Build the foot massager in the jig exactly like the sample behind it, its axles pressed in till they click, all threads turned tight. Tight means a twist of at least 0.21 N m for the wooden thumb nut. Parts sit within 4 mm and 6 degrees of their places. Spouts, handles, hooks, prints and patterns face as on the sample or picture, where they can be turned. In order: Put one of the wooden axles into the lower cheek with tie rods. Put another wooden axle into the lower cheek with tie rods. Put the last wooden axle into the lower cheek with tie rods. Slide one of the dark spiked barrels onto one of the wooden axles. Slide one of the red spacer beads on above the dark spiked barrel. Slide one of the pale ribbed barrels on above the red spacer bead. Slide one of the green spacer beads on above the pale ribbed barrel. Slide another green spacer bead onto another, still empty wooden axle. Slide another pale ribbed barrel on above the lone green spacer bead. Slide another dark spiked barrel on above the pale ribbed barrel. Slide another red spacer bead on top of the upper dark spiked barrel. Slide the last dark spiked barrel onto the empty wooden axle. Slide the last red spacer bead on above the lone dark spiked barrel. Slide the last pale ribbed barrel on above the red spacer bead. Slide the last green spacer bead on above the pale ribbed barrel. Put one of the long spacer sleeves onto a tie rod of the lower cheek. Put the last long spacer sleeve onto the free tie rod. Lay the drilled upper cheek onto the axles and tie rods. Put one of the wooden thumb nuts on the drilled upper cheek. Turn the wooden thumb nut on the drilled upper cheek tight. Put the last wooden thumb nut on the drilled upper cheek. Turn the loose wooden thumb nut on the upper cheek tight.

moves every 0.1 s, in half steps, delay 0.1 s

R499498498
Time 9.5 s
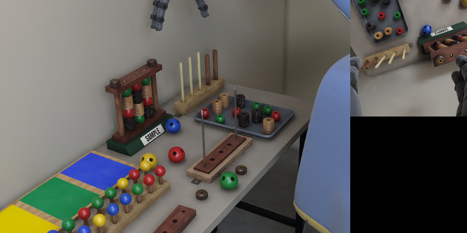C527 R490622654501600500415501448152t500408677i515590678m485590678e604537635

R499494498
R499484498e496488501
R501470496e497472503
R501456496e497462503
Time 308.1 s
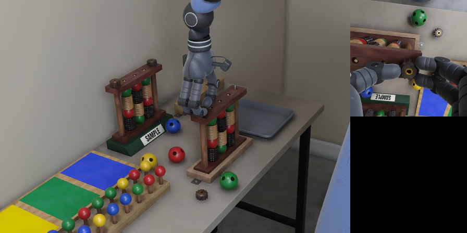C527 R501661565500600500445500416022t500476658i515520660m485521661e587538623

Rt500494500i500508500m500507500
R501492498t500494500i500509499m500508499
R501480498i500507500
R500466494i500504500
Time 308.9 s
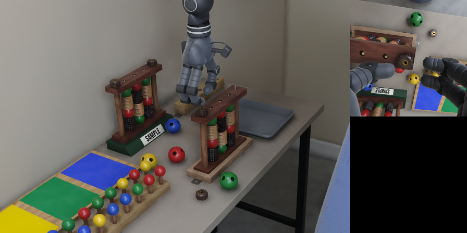C527 R500650562499600500450500414040t500468659i515530660m485531660e590533620

R495496458502464499500
R495504456500464500500
R495510458499464498500e477496483
R496512460500464500500e475496482
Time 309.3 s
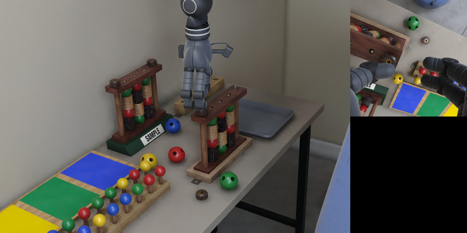C527 R499650554500600500475500403040t500468659i515530660m485531660e586530615

R496514462500464500500e476502488
R496520462500464500500e473506491
R495526464500464500500e473508491
R493530467500464500500e471510491
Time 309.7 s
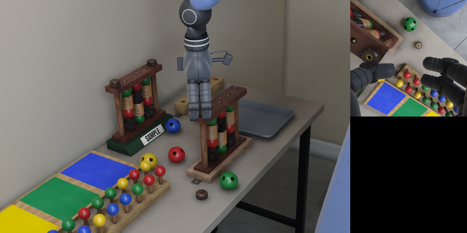C527 R498654547500600501498501400040t500468659i515530660m485531660e580529611

R497536472500464500500e470514496
R498542476500464500500e468518498
R498544476500464500500e468518498
R498546478500466500500e470520497
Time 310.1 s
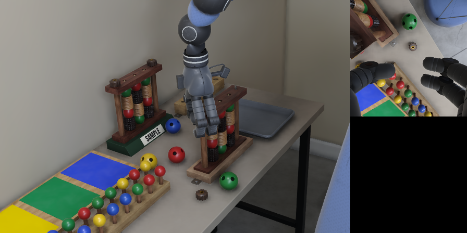C527 R497663540500600501529500404040t500468659i515530660m485531660e573531608

R497550482500470500500e469524500
R498562486500476500500e464534505
R498580492e456548512
R499588496e454556514
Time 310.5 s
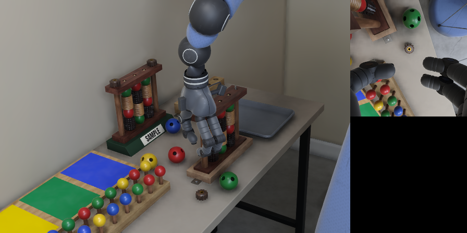C527 R497676537500600501548500412040t500468659i515531660m485531660e565537607

R499582498e460554515
R501570498e468548513
R501554496e473540509
R499540498501500502500e481530507
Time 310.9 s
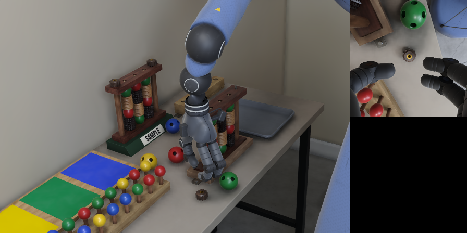C527 R497693537501600500548500412040t500468659i515531660m485531660e556548609

R499528498e487522507
R499516498e493516506
R501506498e497508505
hold
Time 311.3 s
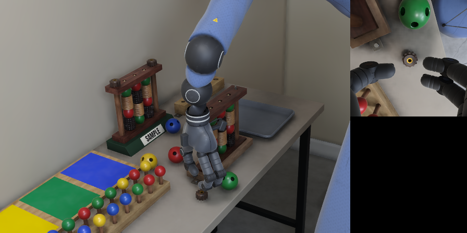C527 R497699537500600500548500412040t500468659i515531660m485531660e552552610

hold
hold
R499512498
R497526497
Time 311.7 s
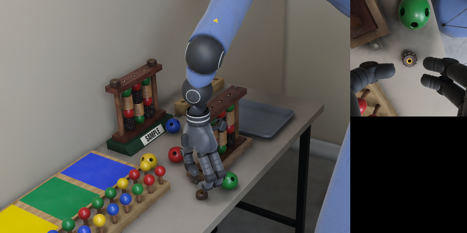C527 R497699537500600500548500412040t500468659i515531660m485531660e552552610

R497534497
R499534496
R499532496
R499526498e488520501
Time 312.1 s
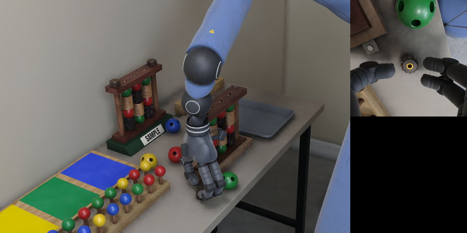C527 R496707537500600500548500412040t500468659i515531660m485531660e549558610

R499518498500500500500e492512502
R499512498
hold
R501500498
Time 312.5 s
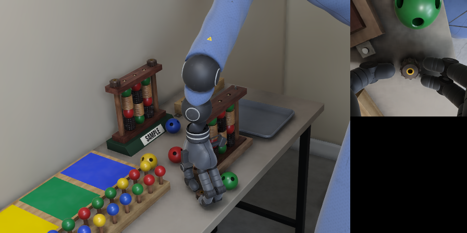C527 R496711537500600500548500412040t500468659i515531660m485531660e546561610

hold
hold
R499496496
R499494496
hold
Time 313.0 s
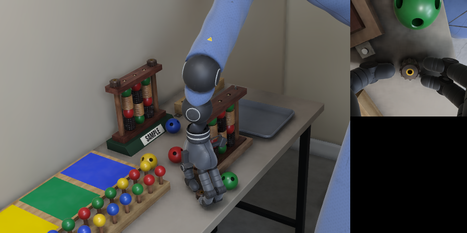C527 R496711537500600500548500412040t500468659i515531660m485531660e546561610

hold
hold
Rt500506500i500495500m500495500
hold
Ri500495500m500495500
